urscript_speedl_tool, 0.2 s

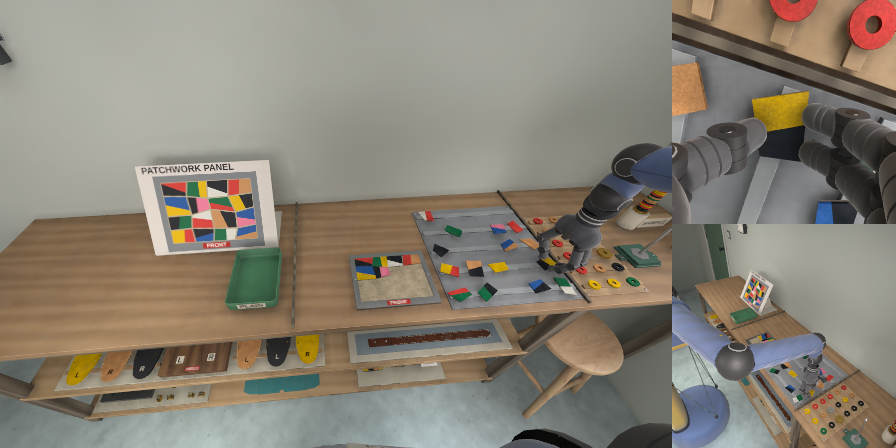R 687 694 528, 0 100 0, 34 0 -94, 24, tips 0 -24 176, 15 22 178, -15 23 178. Base. Head -5 45. Camera 725, 0 71 71, 100 1 0

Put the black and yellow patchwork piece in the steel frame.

speedl(in_tool([0.000, -0.001, 0.002, 0.00, 0.00, 0.00]), a=5)
rq_move(215)
set_thumb([0.000, 0.000, 0.000])
set_index([0.000, 0.000, 0.000])
set_middle([0.000, 0.000, 0.000])
set_base([0.000, 0.000, 0.00])
set_head([0.00, 0.00])
